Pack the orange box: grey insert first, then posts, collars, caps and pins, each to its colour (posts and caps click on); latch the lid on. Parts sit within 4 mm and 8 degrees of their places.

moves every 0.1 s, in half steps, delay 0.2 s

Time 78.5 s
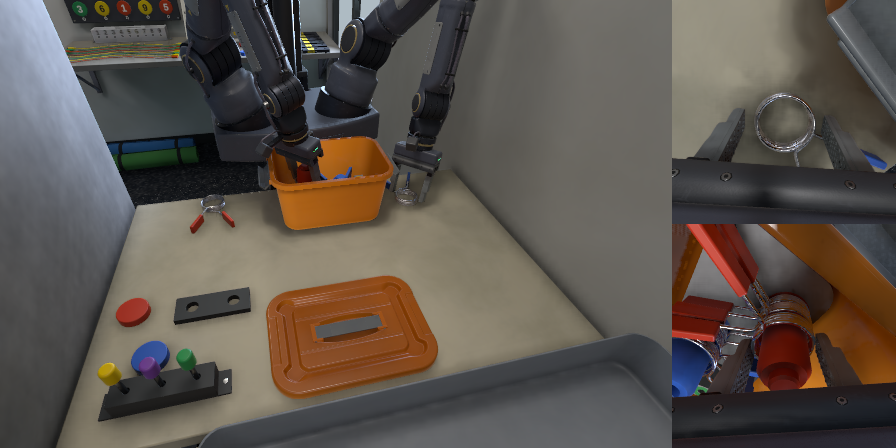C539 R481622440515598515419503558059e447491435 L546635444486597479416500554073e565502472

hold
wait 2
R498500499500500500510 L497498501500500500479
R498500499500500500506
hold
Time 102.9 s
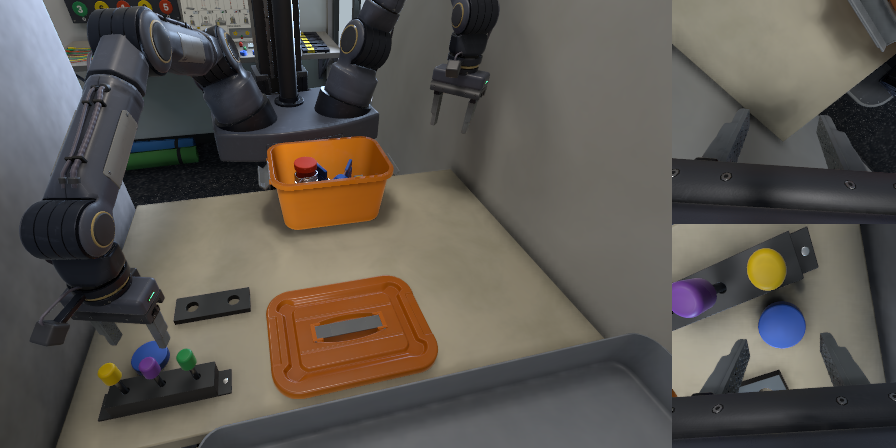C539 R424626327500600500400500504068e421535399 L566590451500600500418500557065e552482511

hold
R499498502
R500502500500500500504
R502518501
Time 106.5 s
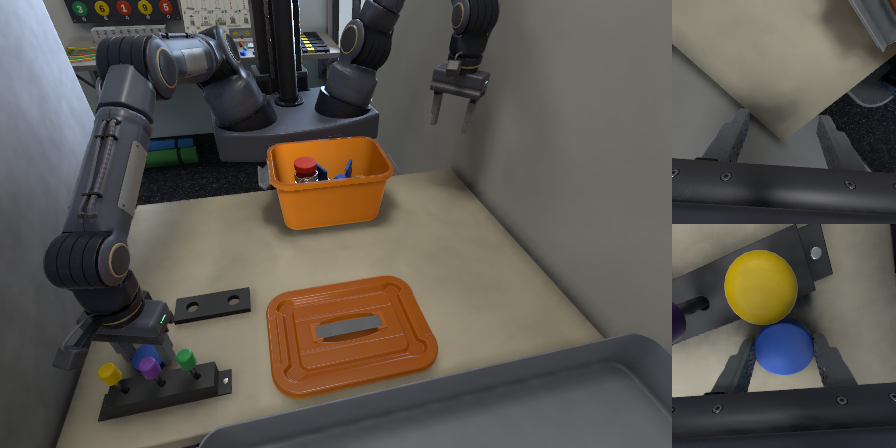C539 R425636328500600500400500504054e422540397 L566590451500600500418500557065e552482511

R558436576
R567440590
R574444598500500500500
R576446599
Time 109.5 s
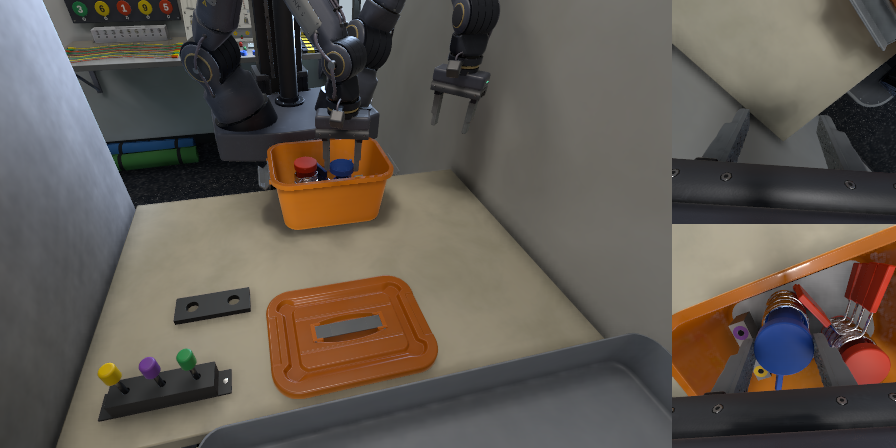C539 R503604427500600500400500504054e457487452 L566590451500600500418500557065e552482510

R498510499
R498518499
R498520499
R497518501
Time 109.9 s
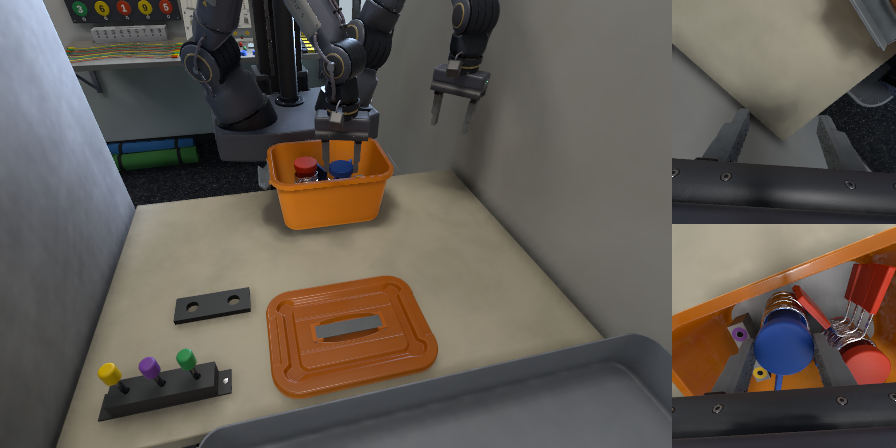C539 R503606426500600500400500504054e458488451 L566590451500600500418500557065e552482510

R496516503
R497516501
R497520501
R497520501
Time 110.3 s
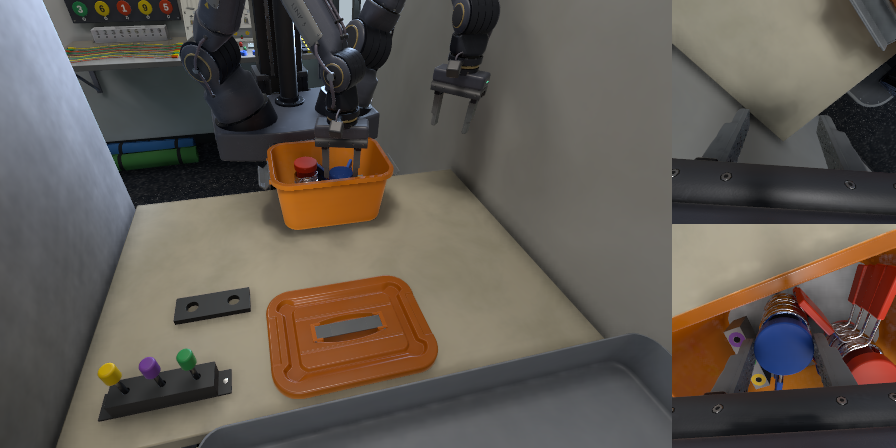C539 R503610427500600500400500504054e460490450 L566590451500600500418500557065e552482510

R497524501
R497528501
hold
hold
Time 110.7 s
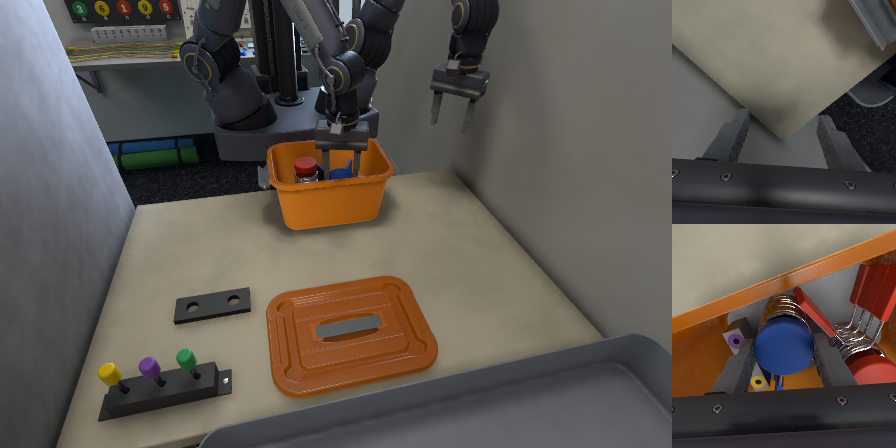C539 R503611427500600500400500504054e461490449 L566590451500600500418500557065e552482510

R497518501
R496508500
R497502501
R497500501
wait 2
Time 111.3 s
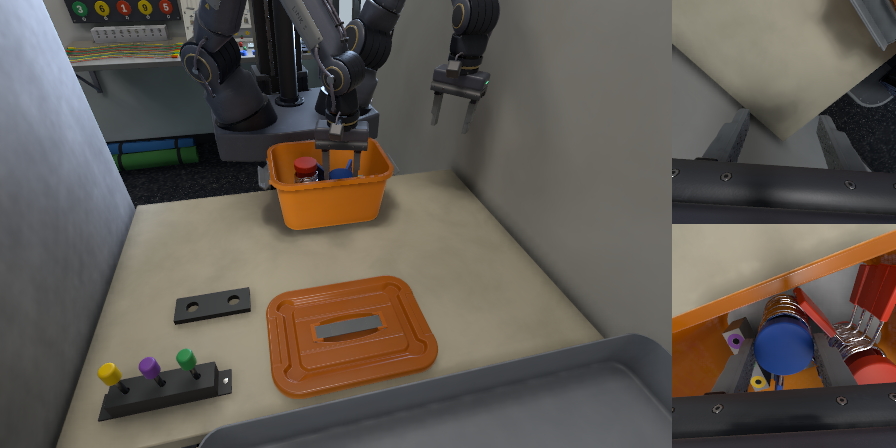C539 R503611427500600500400500504054e461490450 L567590451500600500418500557065e552482510

hold
R497500501500500500514
hold
hold
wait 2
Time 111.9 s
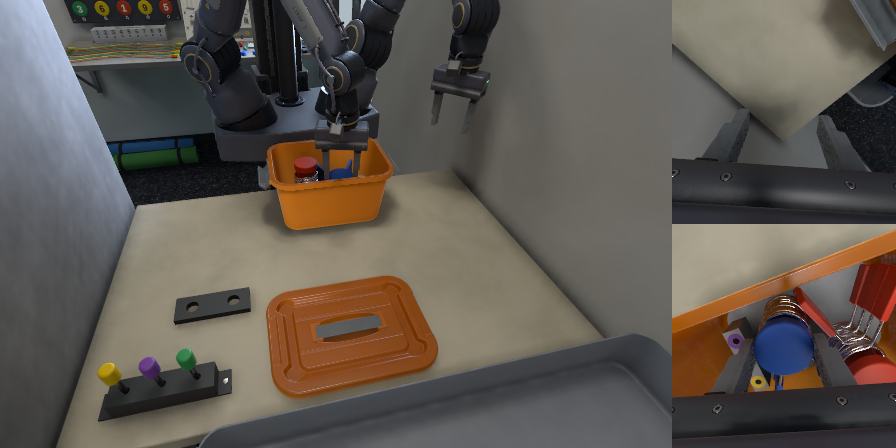C539 R503611427500600500400500504067e461490450 L567590451500600500418500557065e552482510

hold
R497492501
R497480501
R497458496
R494434490
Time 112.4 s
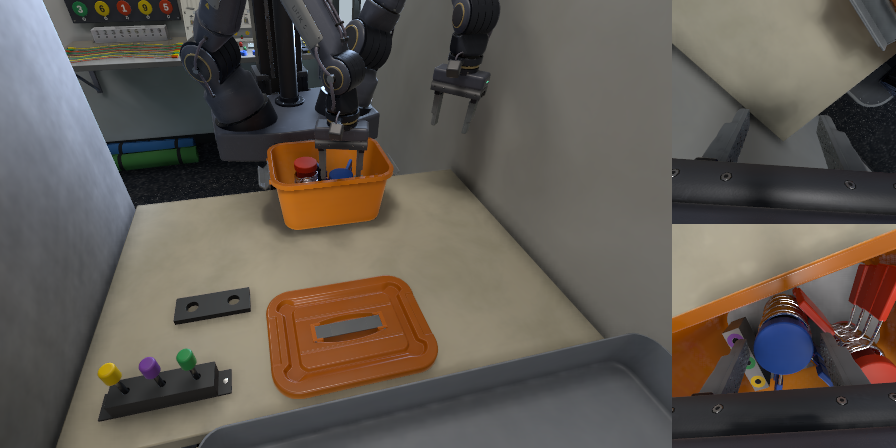C539 R502609427500600500400500504068e459489450 L567590451500600500418500557065e552482510

R478430464497496501500
R453452425496494500500
R435480393496494500500
R429496383494492499500
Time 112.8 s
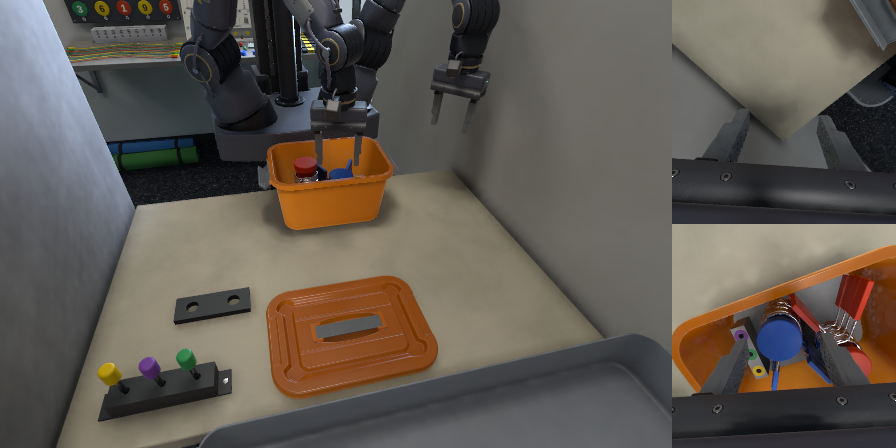C539 R498597418500600498400500501068e450485450 L566590451500600500418500557065e552482510

R428502381493492501500
R430508382493492501500
R428512381493492501500
R428514381494492499500
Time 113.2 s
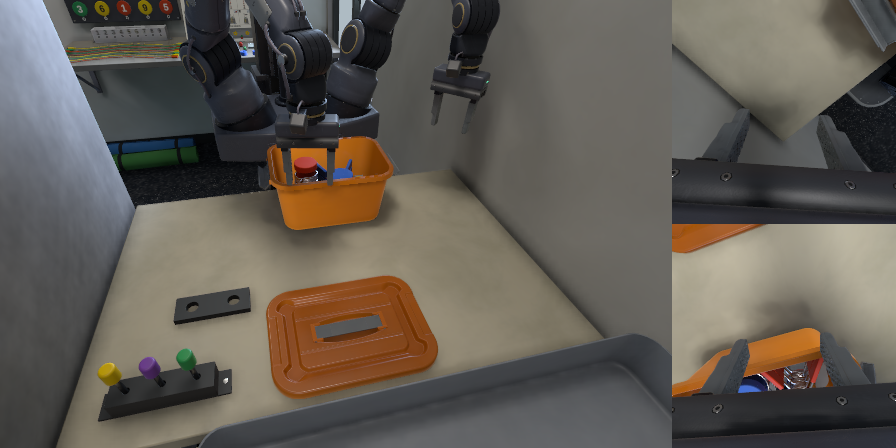C539 R484597393500600494400500496068e443487440 L566590451500600500418500557065e552482510

R431514384492492498500
R431514384491494500500
R432514385493494501500
R432514383494492499500
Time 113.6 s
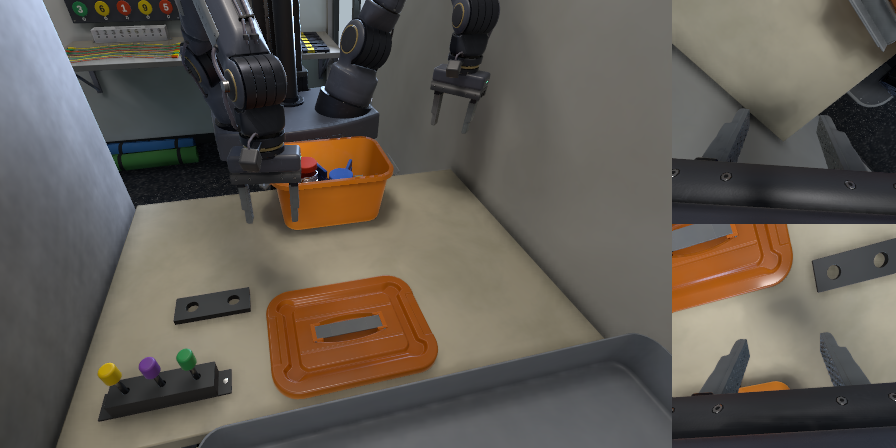C539 R469600368501599489400500490068e437494428 L566590451500600500418500557065e552482510

R432514385492492498500
R431514384492492498500
R432514383492492498500
R432514383492492498500
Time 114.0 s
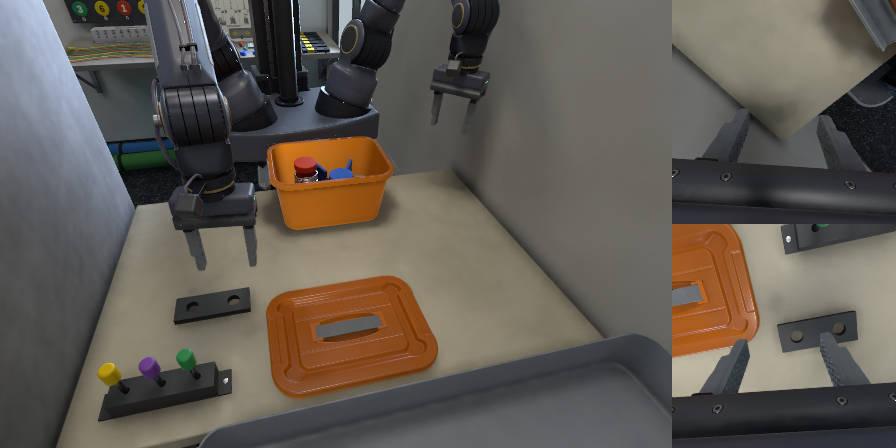C539 R454603343502599485401500484068e431505415 L566590451500600500418500557065e552482511

R438512392492494498500
R443512404494494499500
R456512424494494499500
R471510447
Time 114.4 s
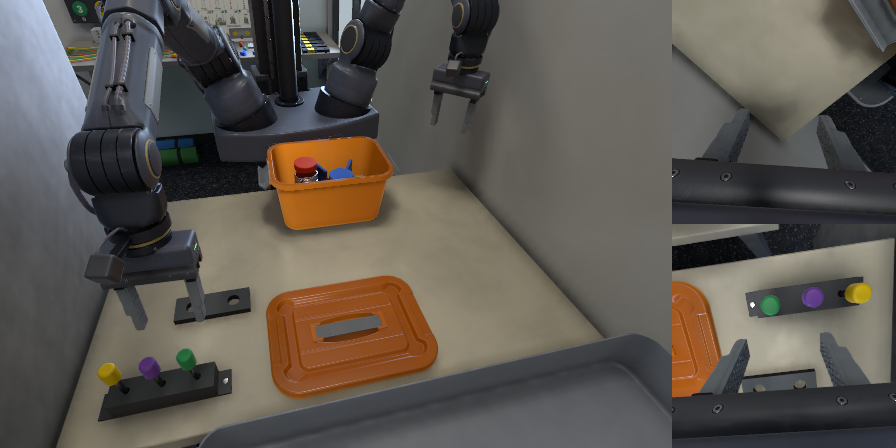C539 R441606319504598481402500479068e425523403 L566590451500600500418500557065e552482511

R485502472
hold
hold
hold
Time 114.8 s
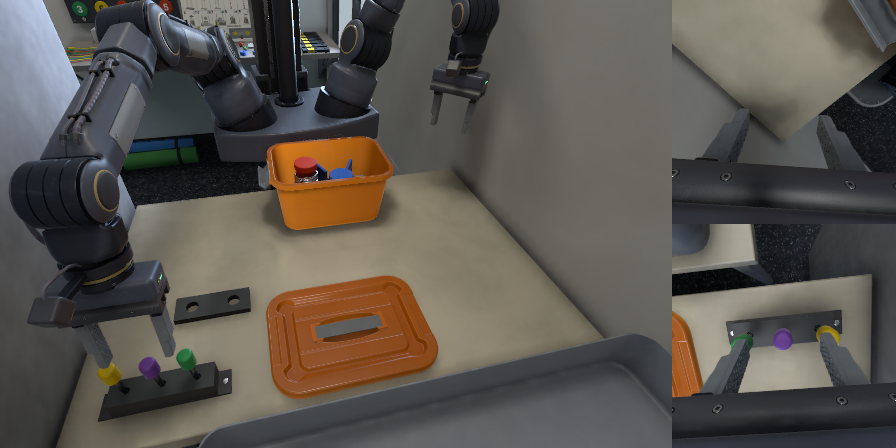C539 R436608312505598480402500478068e424532400 L566590451500600500418500557065e552482511

hold
hold
hold
R501498503
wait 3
R501516503500500500470
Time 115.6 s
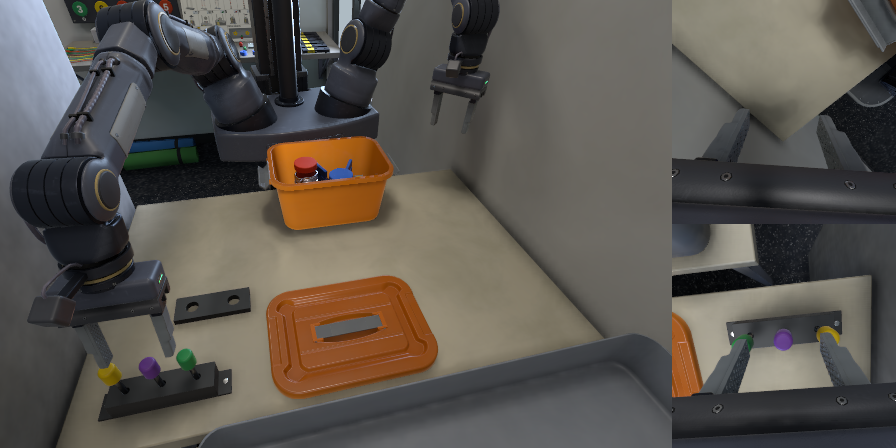C539 R437608312505598480402500478068e425532400 L566590451500600500418500557065e552482511

R503532504
R502544505
R501540503
R500536504
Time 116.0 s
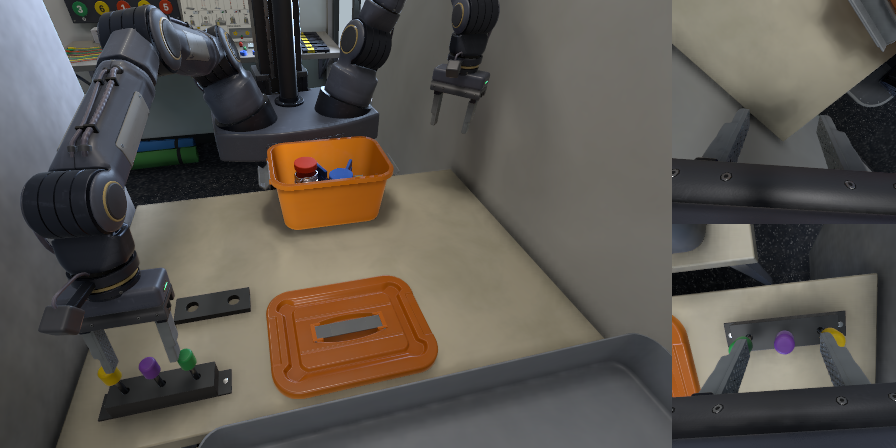C539 R437613312505598479402500478068e425534399 L566590451500600500418500557065e552482511

R497542505
hold
hold
hold
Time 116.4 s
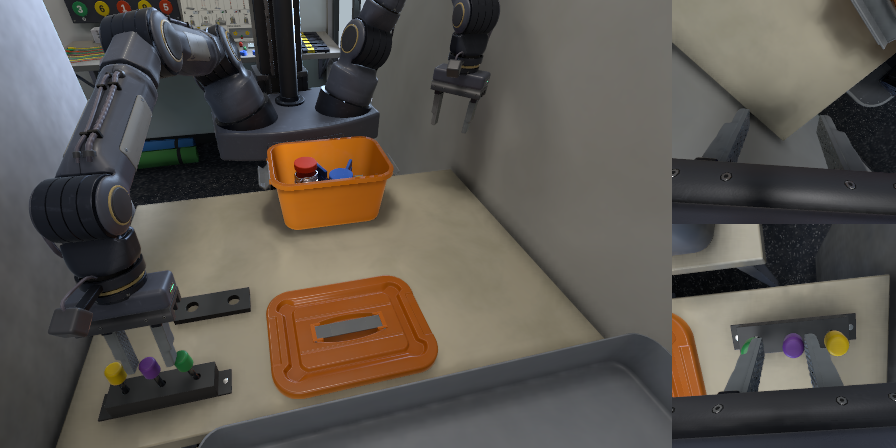C539 R439613312508597479403503478039e424535399 L567590451500600500418500557065e552482510

R483522503
R483506503
R484494501
R486486502
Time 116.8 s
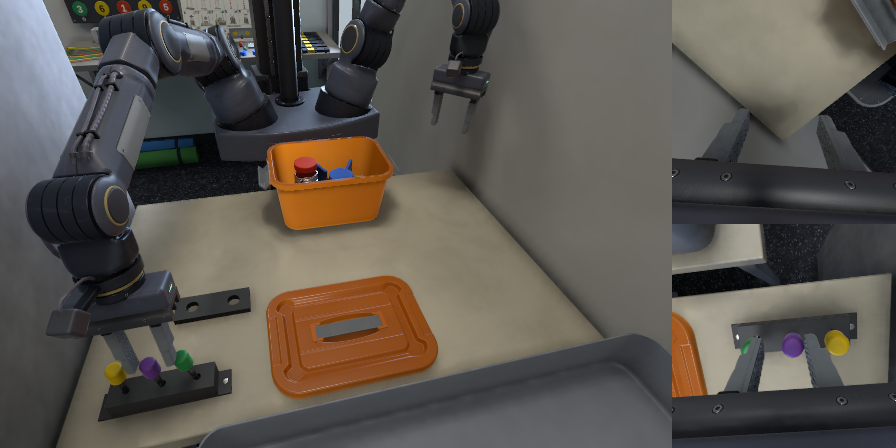C539 R439613312508598480403503478038e424535399 L567590451500600500418500557065e552482510

R497480501
hold
R501496503
hold
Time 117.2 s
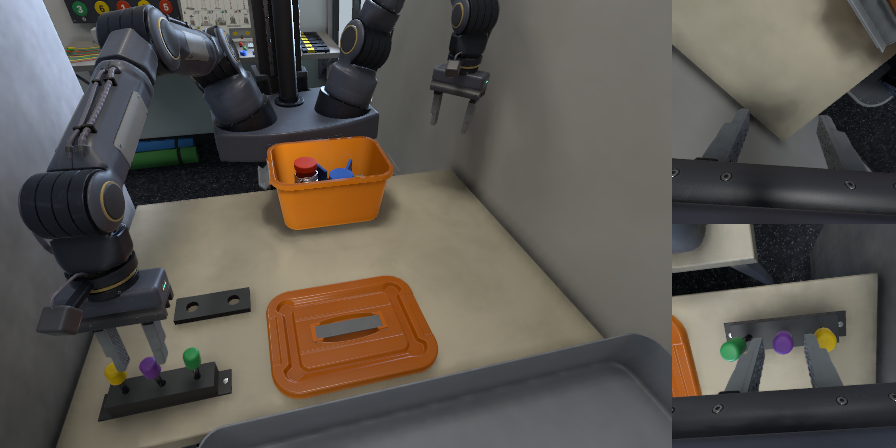C539 R437611312505598480402500478038e424534399 L566589451500600500418500557065e552482511

hold
R499510502
R499522502
R499528502
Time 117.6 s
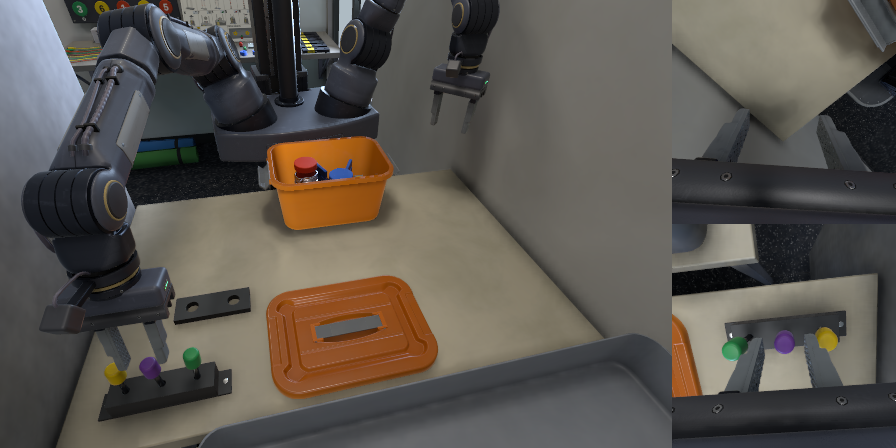C539 R437612312504598480402500478038e425534399 L566589451500600500418500557065e552482511

R499526502
R499520502
R501512503
R501504503
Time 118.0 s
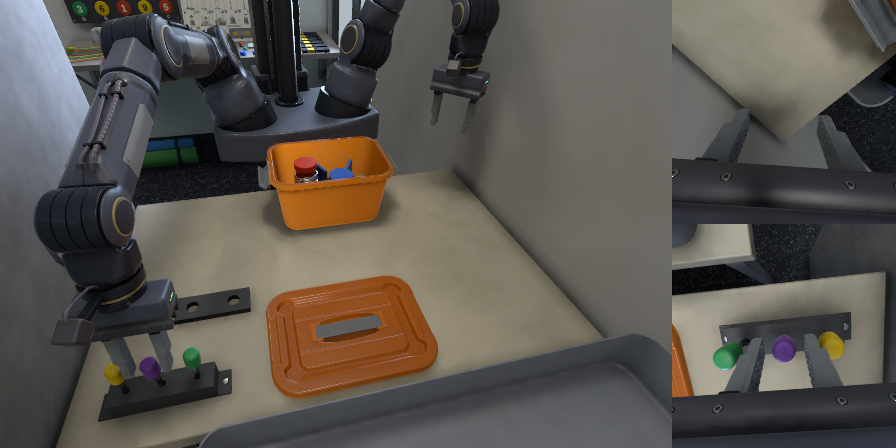C539 R437618312504598480402500478038e425537398 L566590451500600500418500557065e552482511

hold
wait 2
R499498502500500500462
hold
hold
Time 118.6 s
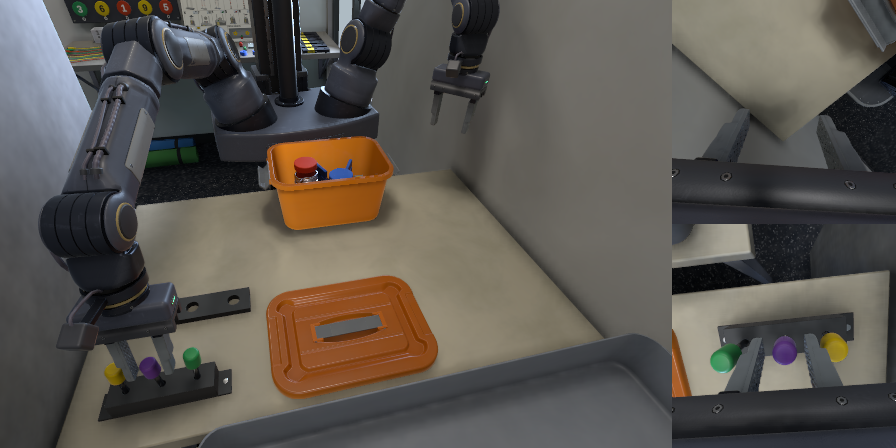C539 R437618312504598480402500478038e425537398 L566590451500600500418500557065e552482511

hold
hold
hold
R499490502
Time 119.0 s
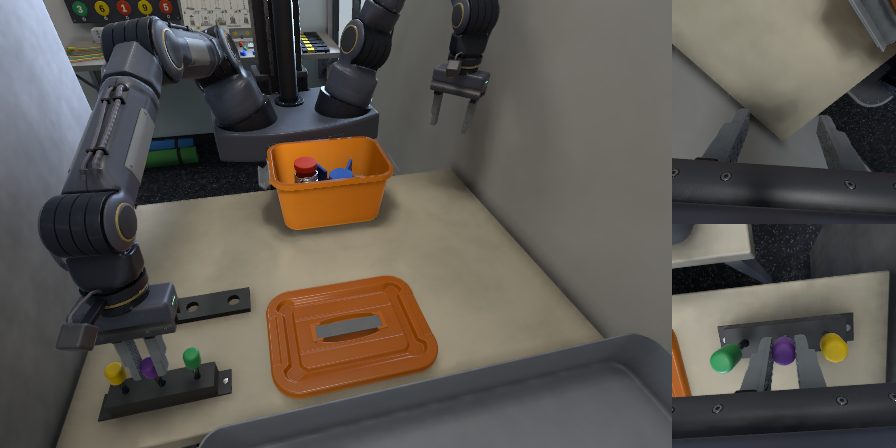C539 R437618312504598480402500478020e425537398 L566590451500600500418500557065e552482511

R499476502
R499456502
R500442504
R510436516500496500500
R525444539500490500500
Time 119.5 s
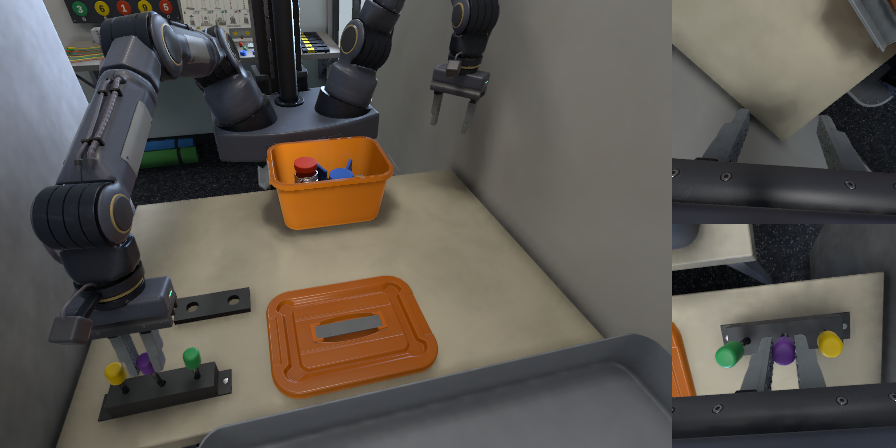C539 R437612312505598480402500478020e425533399 L566590451500600500418500557065e552482511

R545452565500484500500
R562458590500478500500
R571464603500474500500
R573468608500472500500
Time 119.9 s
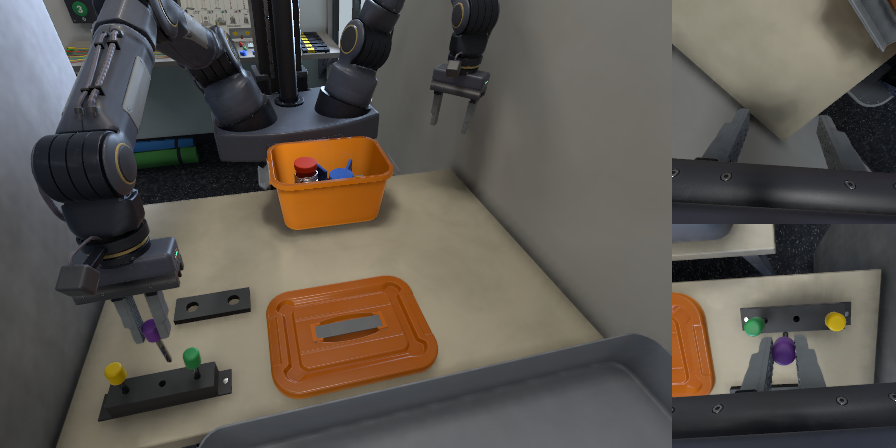C539 R444601322506598480405500470020e425515408 L566590451500600500418500557065e552482511

R572470606502474501500
R574470607503474499500
R574470607503474499500
R573468608500472500500
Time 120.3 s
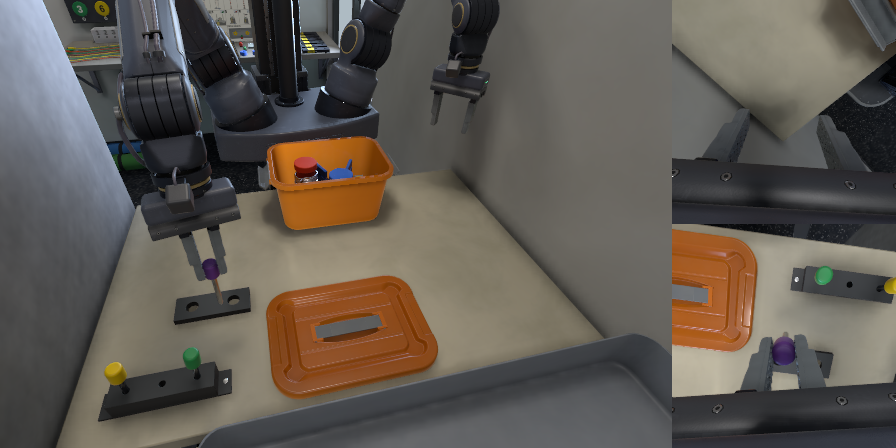C539 R460595344510598481412499452020e427499420 L566590451500600500418500557065e552482510

R571468608500472500500
R570468605500474500500
R572468606503474499500
R573468608503472499500
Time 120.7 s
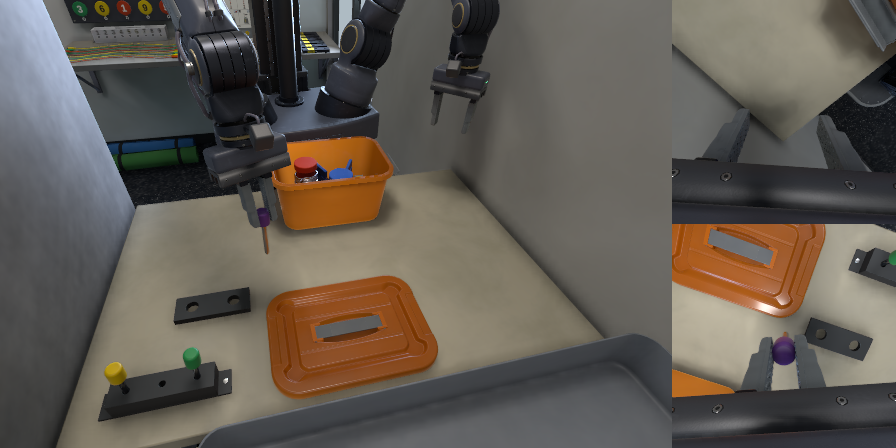C539 R475588366513598483424499435020e427490432 L566590451500600500418500557065e552482510

R571470608500472500500
R572470606500474500500
R572470606500474500500
R572474606502474501500
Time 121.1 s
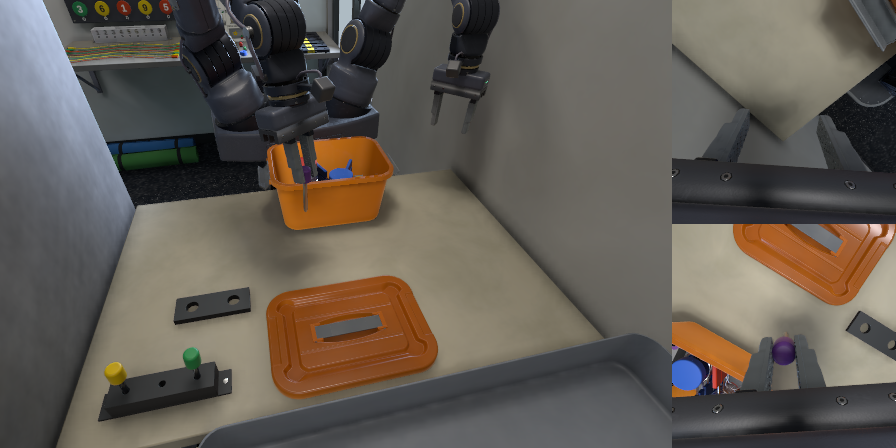C539 R491582389516598486438499421020e429484441 L566590451500600500418500557065e552482510

R571484608503472499500
R573496608501472498500
R567524599500476500500
R554562583500480500500
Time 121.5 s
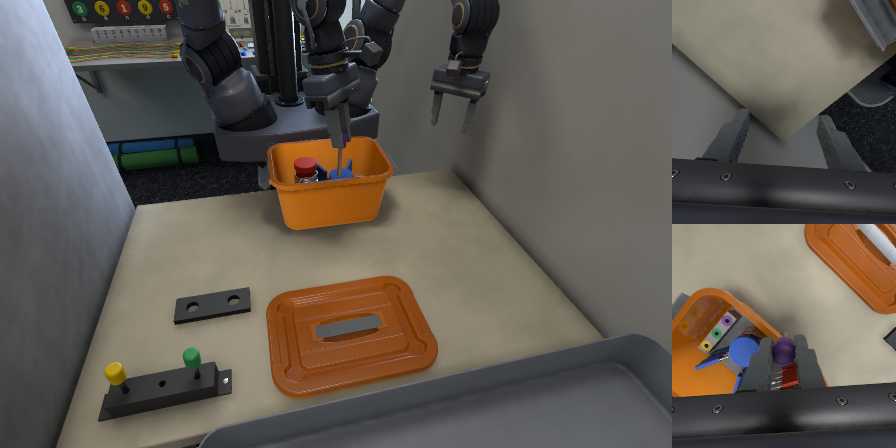C539 R507578411519598491455500411020e434483446 L566590451500600500418500557065e552482510

R542588564501484498500
R528592546501488498500
R515576528501492498500
R506554514
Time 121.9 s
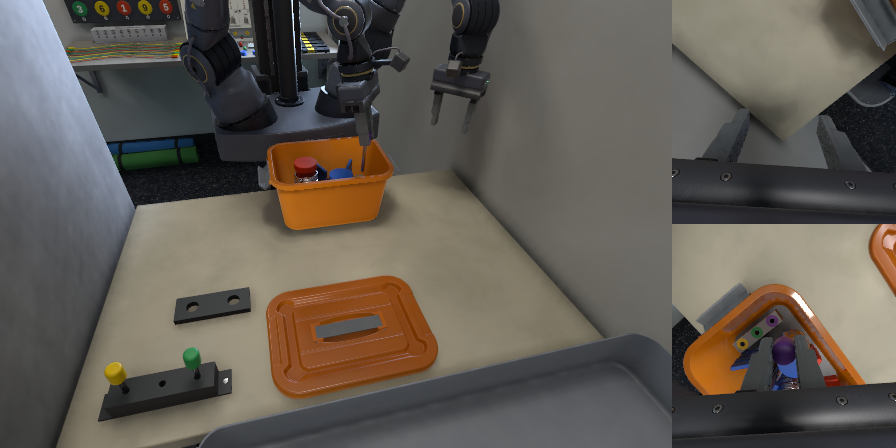C539 R518591427520598493468500405020e448486445 L567590451500600500418500557065e552482510

R502528505
R499510502
hold
hold
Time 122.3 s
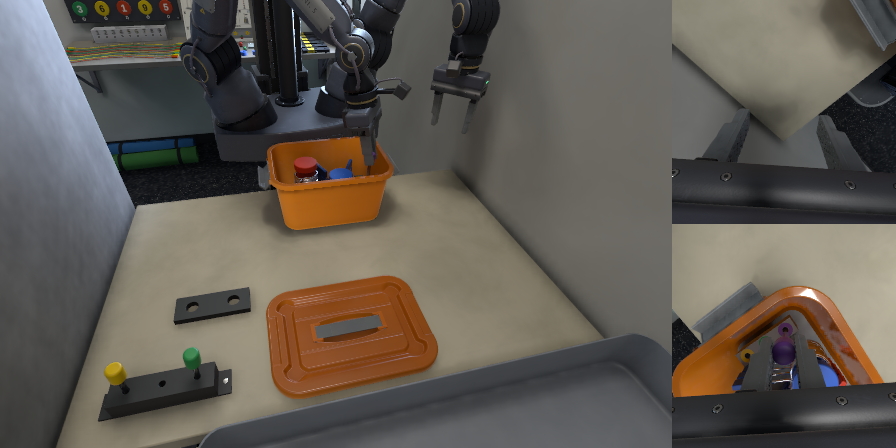C539 R520602430520598494470500404020e453489444 L566590451500600500418500557065e552482510

hold
hold
R496498500
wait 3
R497506501498500495500
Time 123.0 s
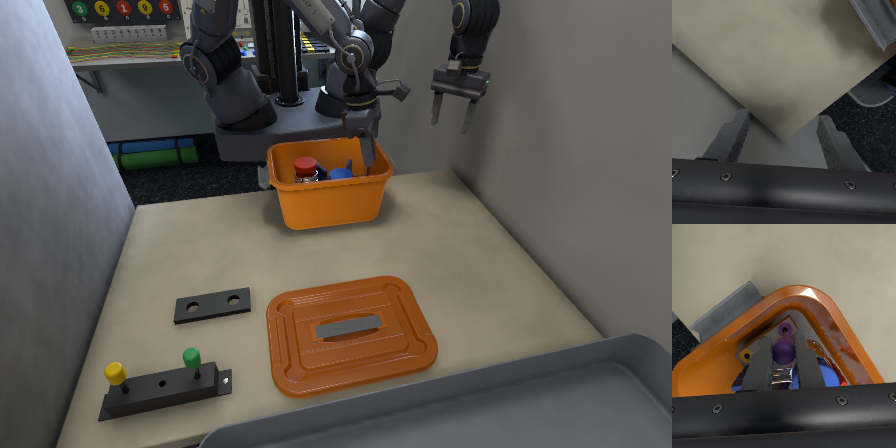C539 R520602430520598494470500404020e453489443 L566590451500600500418500557065e552482510

R499512502497500492500
R499516502
R497520501499500497500
R497532501
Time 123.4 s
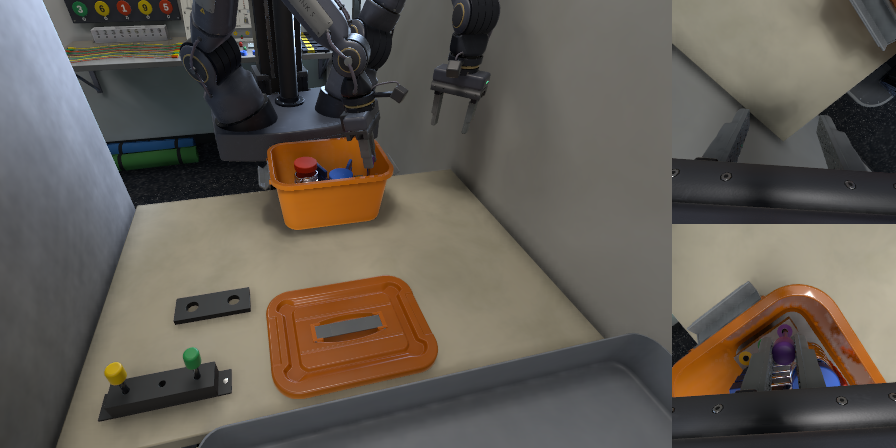C539 R520604430524597493471500404020e454489444 L566590451500600500418500557065e552482510

R497540501
R497542501
R497536501
R497524501
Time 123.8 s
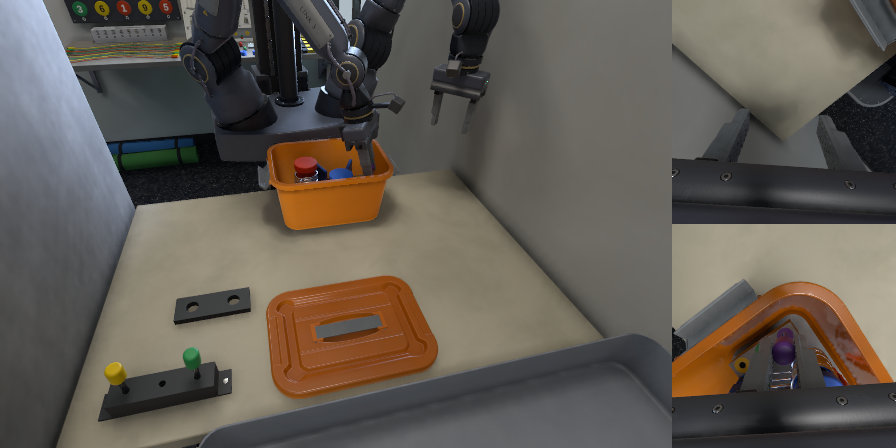C539 R520611430524597493470500404020e459493442 L567590451500600500418500557065e552482510

R499514502
R499506502
hold
R497498501
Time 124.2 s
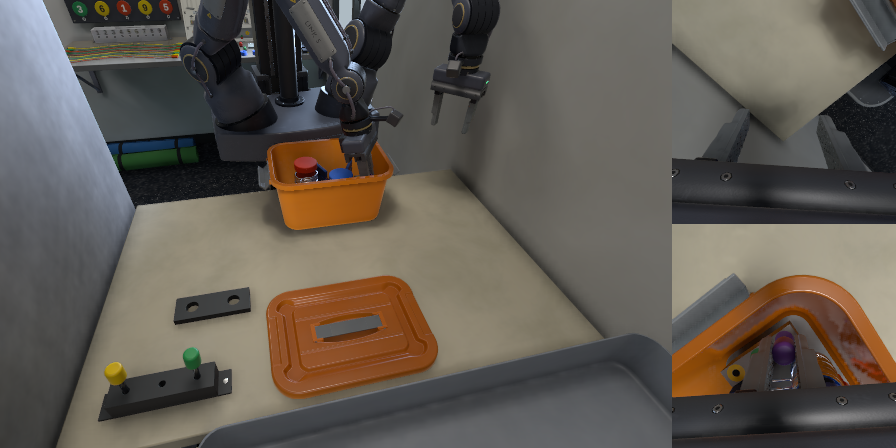C539 R520616430524597493471500404020e462495442 L566590451500600500418500557065e552482510

hold
R497498501500500500510
hold
hold
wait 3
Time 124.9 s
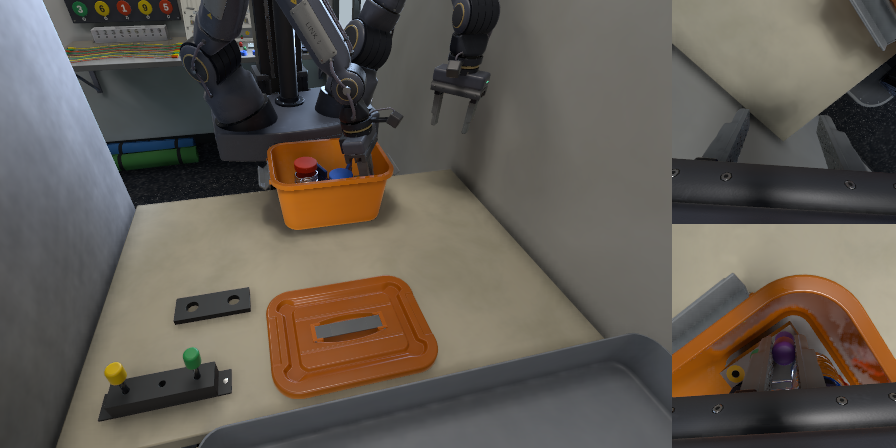C539 R520616430524597493471500404030e462495442 L566590451500600500418500557065e552482510

R497496501
R497488501
R497472501
R499444502
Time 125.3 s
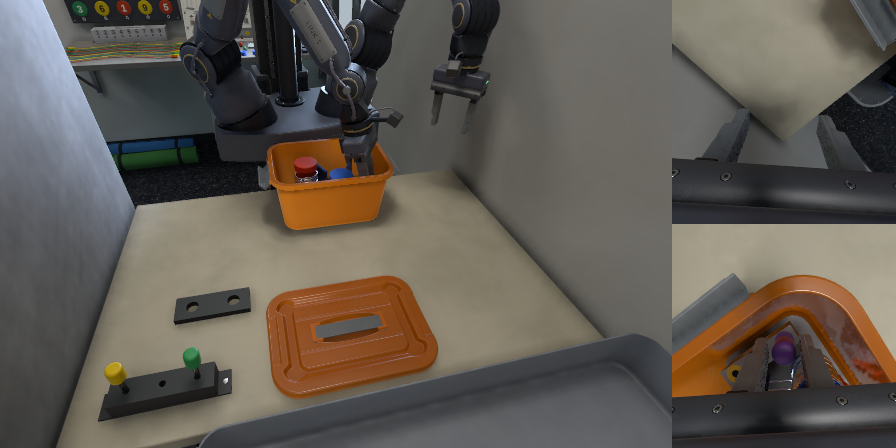C539 R520615430524597493470500404030e461494442 L567590451500600500418500557065e552482510

R495420497500502500500
R474416471500510500500
R449430441500518500500
R430458413502526501500
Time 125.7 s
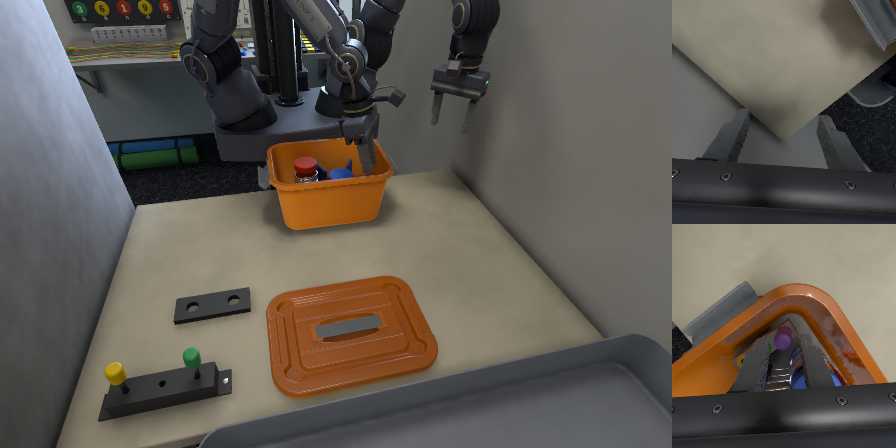C539 R518601428524597492468500405030e450488444 L567590451500600500418500557065e552482510

R417484398502532501500
R415500394499534502500
R415502397499532502500
R413504393499532502500
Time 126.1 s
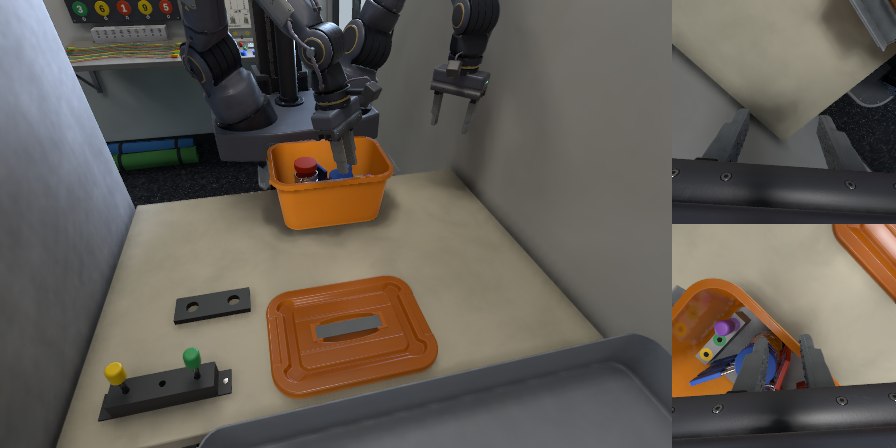C539 R502596408521597488448501414030e438486440 L566590451500600500418500557065e552482510

R413508393500534500500
R415510394500534500500
R416512395499532502500
R413514393499534502500
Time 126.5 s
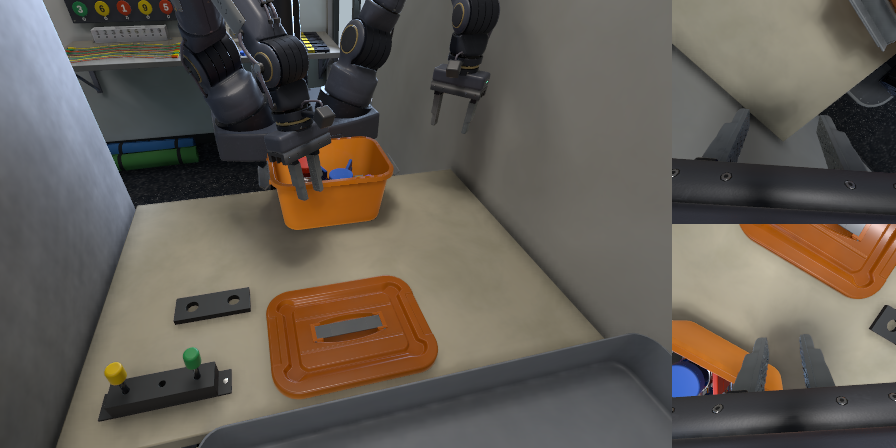C539 R484597385517597484429501429030e430488434 L566590451500600500418500557065e552482510

R415512397502534501500
R412512395502534501500
R415512397499532502500
R415512397499532502500
